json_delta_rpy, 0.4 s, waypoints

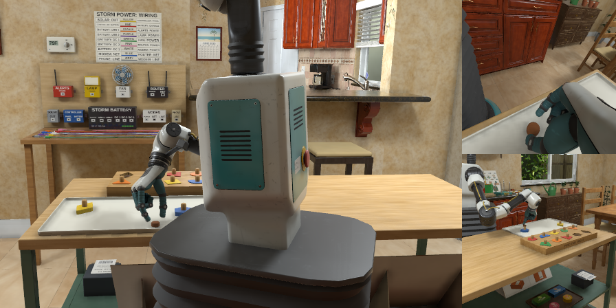R 354 -244 37, -34 18 -93, 45 89 0, 19, tips 15 23 125, 15 71 126, 6 43 74, -10 40 66, -21 39 59. Base. Camera -231 794 461, 32 -92 -21, -94 -33 2

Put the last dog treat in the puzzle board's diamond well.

{"arm": {"position": {"x": 0.2, "y": -0.5, "z": -17.6}, "rotation": {"roll": -0.1, "pitch": -0.1, "yaw": 0.0}, "grip": 0.10, "thumb": {"thumb_x": 0.0, "thumb_y": 6.0, "thumb_z": 0.0}, "index": {"index_x": 0.0, "index_y": -7.0, "index_z": 0.0}, "middle": {"middle_x": -0.1, "middle_y": 0.1, "middle_z": -0.5}, "ring": {"ring_x": -0.1, "ring_y": 0.8, "ring_z": -1.4}, "little": {"little_x": 0.0, "little_y": 0.1, "little_z": -0.2}}, "base": {"forward": 0.3, "left": 0.2, "turn_left": 0.0}}
